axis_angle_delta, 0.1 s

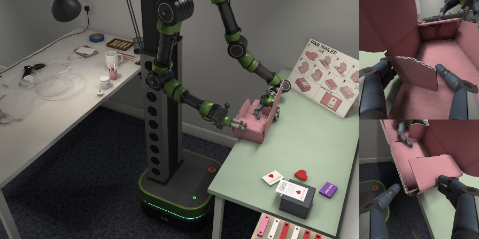R 359 -111 866, 47 63 -62, 88 -29 37, 77, tips 0 -48 145, 12 46 146, -12 47 147. L 454 90 822, 25 -94 -21, -95 -20 -24, 69, tips 0 42 145, 12 -45 147, -12 -42 147. Base. Camera 803 -1580 2052, -37 71 -60, 89 46 0

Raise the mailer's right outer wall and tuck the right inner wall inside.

right position: 0.3 0.1 -0.1; rotation: 0.89 0.46 0.00 0.8; gripper: 6.6; thumb: 0.0 0.6 0.0; index: 0.0 -0.6 0.0; middle: 0.0 -0.5 0.0
left position: 0.1 0.1 -0.8; rotation: 0.67 -0.74 0.06 2.4; gripper: 6.8; thumb: 0.0 0.1 0.0; index: 0.0 0.3 0.0; middle: 0.0 0.1 0.0
base: 0.0 0.0 0.0
